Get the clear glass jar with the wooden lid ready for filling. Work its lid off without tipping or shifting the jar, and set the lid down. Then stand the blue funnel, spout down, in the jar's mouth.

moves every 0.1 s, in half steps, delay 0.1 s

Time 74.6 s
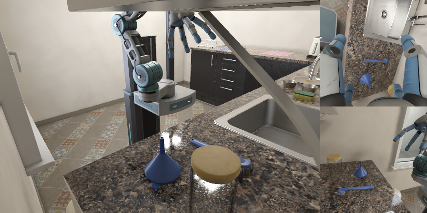C524 R532528463538588472507467406160t500407658i593500658m500593658r407500658e457509516

hold
Ri503500499r497500499
Ri511500495r489500495
Ri518500490r482500490
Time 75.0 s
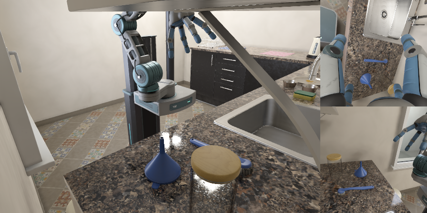C524 R532528463538588472507467406160t500407658i595500657m500593658r405500657e457509516

Ri521500487r479500487
hold
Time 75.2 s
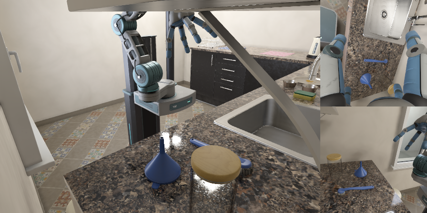C524 R532528463538588472507467406160t500407658i606500651m500593658r394500651e457509516

Ri512500491r488500491
Ri509500493r491500493
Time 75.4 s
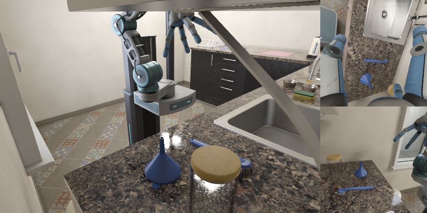C524 R532528463538588472507467406160t500407658i616500645m500593658r384500645e457509516

Ri507500494r493500494
hold
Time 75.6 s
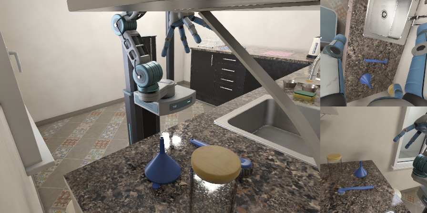C524 R532528463538588472507467406160t500407658i622500640m500593658r378500640e457509516

R507500489499504498500
R517498470500510496500t500501500m500499500
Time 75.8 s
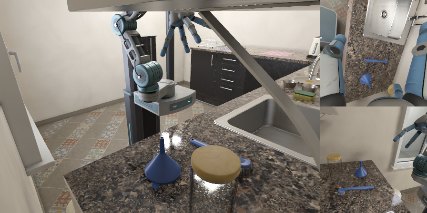C524 R532528462538588472507467406160t500407658i624500638m500593658r376500638e457509516

R530498448502516495500t500503501i499500501m500496502r501500500
R537496428502522493500t500508503i496500504m500488504r504500503
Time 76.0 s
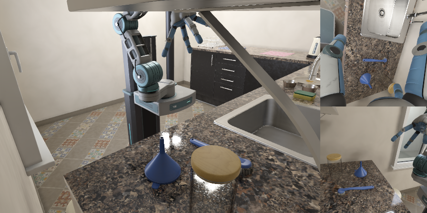C524 R534528459539587470502467406160t500407658i624500638m500593658r376500638e459508516

R541500414500526489500t500503501i499500501m500495502r500500501
R537502405500528487500t500510503i498500502m500484504r502500502
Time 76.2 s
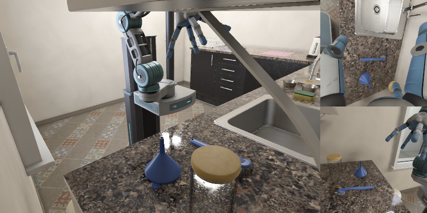C524 R539528451538587468493468405155t500412659i622500640m500586660r378500640e464505513

R528504398500530487500t500500499i502500498m500499500r499500499
R525508395500528487500t500511502i499500501m500482503r504500503
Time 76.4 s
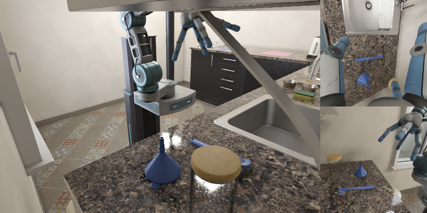C524 R543528441538586465482470406145t500416661i622500640m500580662r378500640e469502510

R520512394500528487500t500495498i502500498m500508497r498500498
R514514394499528485500t500507501i499500501m500490501r501500501
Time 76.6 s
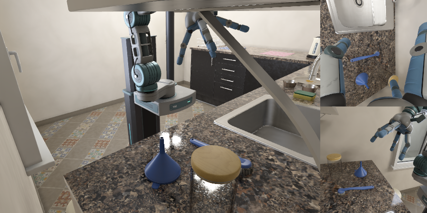C524 R546529429538584462472471409137t500419661i622500640m500575663r379500641e474500505

R508516395499528485500t500495497i502500498m500511495r497500497
R501520395501526485500t500506501i499500500m500493501r501500501
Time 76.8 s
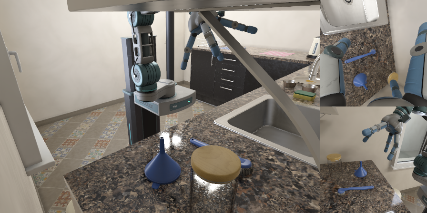C524 R547531418538583458461473412138t500419660i622500640m500576662r378500640e479499500

R495522395501526485500t500496498i502500498m500509496r498500498
R487526396499526485500t500506501i498500501m500492501r501500501
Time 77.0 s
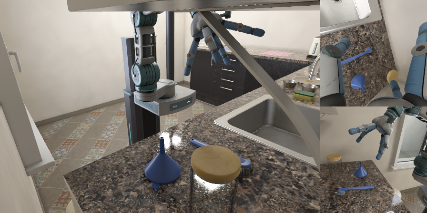C524 R548533407538581456452477416139t500419660i622500639m500577661r378500640e483499495

R482528400499526485500t500497498i501500499m500506497r498500498
R478530401499526485500t500506500i498500502m500491501r501500501
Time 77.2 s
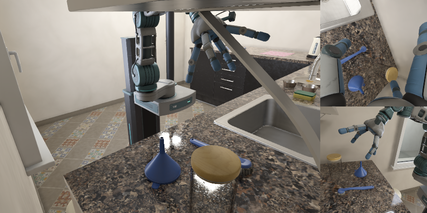C524 R546536396537580453443480420138t500420660i622500639m500577660r378500639e485500489

R472532402499526485500t500496498i502500499m500507497r498500499
R466534404499524485500t500505501i498500502m500492501r501500502
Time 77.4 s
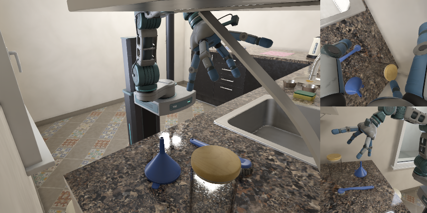C524 R544539386537578450435483426136t500421659i622500640m500576660r377500639e487501483

R461536408499524485500t500497499i502500499m500505498r499500499
R456536412498526484500t500504500i499500501m500496500r502500501
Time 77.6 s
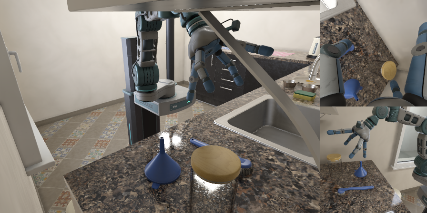C524 R540543376536577447428487432135t500422659i622500640m500576659r377500639e489503477

R457536418498524484500t500497499i502500498m500505499r499500499
R455536425499522485500t500504500i499500500m500493500r501500501e489526453
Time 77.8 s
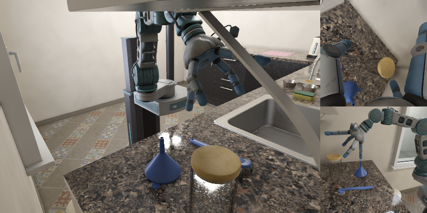C524 R536547366535575444421491439136t500422658i623500639m500577659r378500640e489505471

R457532435498518488500t500498499i501500499m500503499r498500498
R460528449498516490500t500499499r499500499
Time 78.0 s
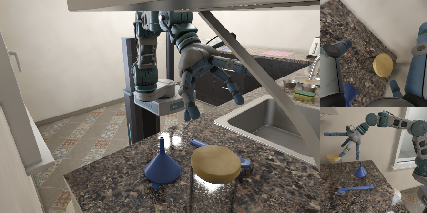C524 R532551358535573441417495445134t500423658i623500639m500575659r377500639e488508466

R468522461499512492500
R476516470498510494500m500502499
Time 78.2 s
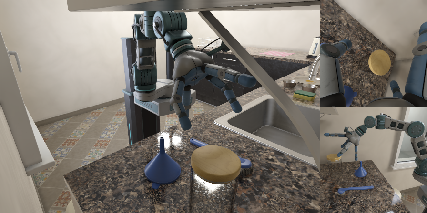C524 R528554353534572439414498450138t500421657i624500638m500578658r376500638e487510463

R485510482499506496500
R493504494
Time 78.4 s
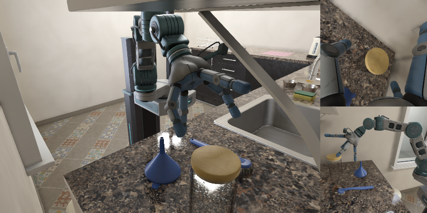C524 R525555350533571438412500452140t500421657i624500638m500579658r376500638e486511460

hold
hold
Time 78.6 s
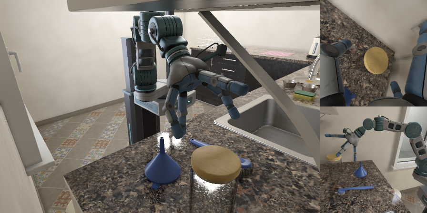C524 R525556350534571438412500453140t500420657i624500638m500579657r376500638e486511460

R499502498t500502500m500499500
R494512485500498500500t500503501m500496501
R491526469500494500500t500507501i496500504m500490501r504500504
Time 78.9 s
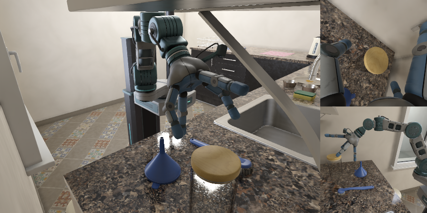C524 R525556350534571438412500453139t500421657i624500638m500579657r376500638e486511460

R490540457500492500500t500505500i500500499m500495500r499500500
R495546453500492500500i501500499m500497499r499500499
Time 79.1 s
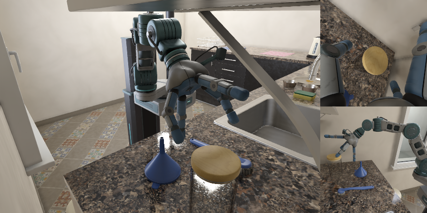C524 R524558347535571439413500451132t500424658i623500639m500575658r377500639e486514456

R504542460t500503499m500497499
R512536468t500502500m500497500
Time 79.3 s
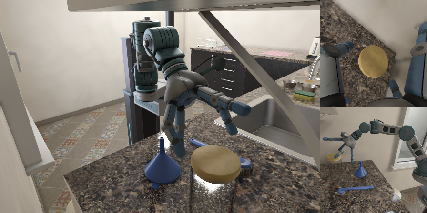C524 R523563342536571440414500448126t500427658i623500639m500573658r377500639e486518451

R511526479t500506501i497500503m500491501r504500503
R510520486t500502500i499500500m500497500r501500500
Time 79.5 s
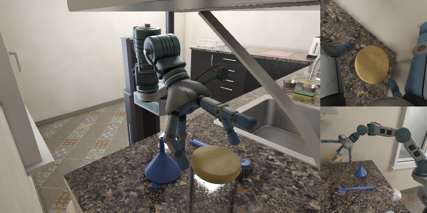C524 R525567338537571440415500448123t500429657i624500638m500571657r376500638e487521447

R504510492t500505500i497500502m500492500r502500502
Rt500500499i501500499m500502500r498500498
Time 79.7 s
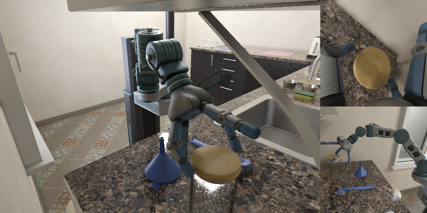C524 R526569337537571440415500448115t500432658i623500639m500566658r378500640e488522446

Rt500499500i502500498m500503500
R500500500500498500500t500505500m500495500
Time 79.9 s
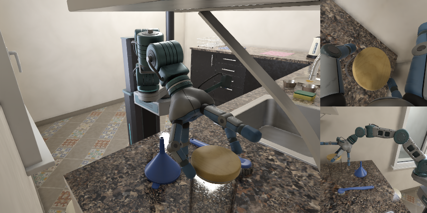C524 R526570336537571440415500448112t500434658i622500640m500564658r378500640e488523445

Rt500512500m500489499r499500499
R500500500t500512500
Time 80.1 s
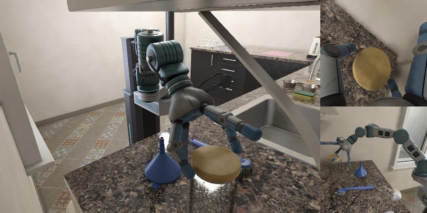C524 R526570336537571440415500447113t500433658i624500638m500566658r377500638e488523445

Rt500501500m500499500
Rt500503500i498500502m500494500r500500501
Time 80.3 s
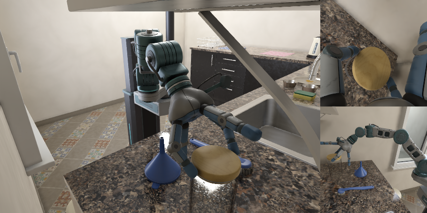C524 R526570336537571440415500447097t500442658i624500638m500558657r376500638e488523445

Rt500507499i494500505m500488499r503500503
Rt500510499i493500506m500484498r507500506
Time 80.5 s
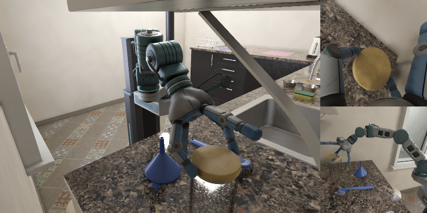C524 R526570336537571440415500447098t500442658i624500638m500559657r376500638e488523445

Ri493500505
Rt500510499i493500505m500483498r507500505
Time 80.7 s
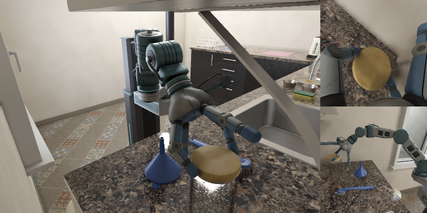C524 R526570336537571440415500447094t500444657i620500642m500557657r379500641e488523445

Ri493500505r507500505
Ri493500505r507500505
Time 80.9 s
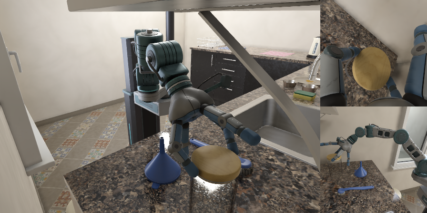C524 R526570336537571440415500447094t500444657i615500645m500557657r383500644e488523445

Ri493500505r507500505
R501498502500504500500i493500504r507500505
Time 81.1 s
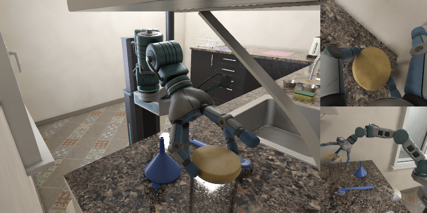C524 R526570336537571440415500447094t500444657i611500648m500557657r387500647e488523445

R501496502500506500500i493500504r507500504
R501494502500508500500i492500504r507500504
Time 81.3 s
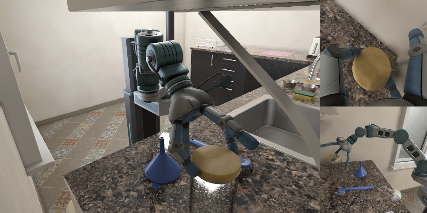C524 R526570336537571440415500448094t500444657i607500651m500557657r391500650e488522445

R500492500500510500500i493500504r508500504
R503488501498512501500
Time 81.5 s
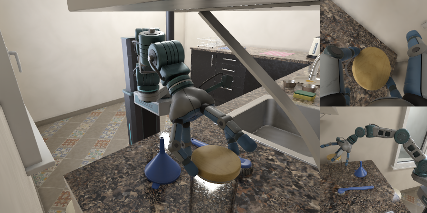C524 R526570336535571439413500450094t500444657i603500653m500557657r395500652e489522446

R501490502500510500500i497500502r505500503
R500490500500508500500
